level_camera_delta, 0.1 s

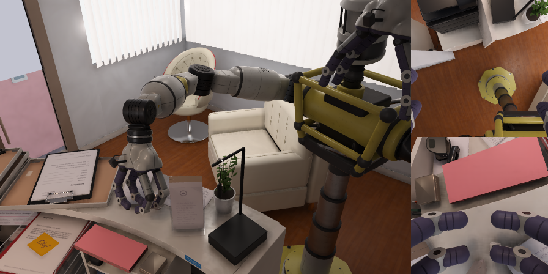R -239 791 806, -4 91 -40, -77 23 60, 32, tips 29 -29 210, 29 29 211, -29 28 210, -29 -29 210. L 416 349 767, -12 99 -7, -53 0 85, 202, tips 29 117 235, 29 -117 235, -29 -117 235, -29 117 235. Camera 835, -1 53 85, 100 2 0

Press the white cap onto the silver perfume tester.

R508509496500500500499t500500500i500500500m500500500r500500500 L500500500
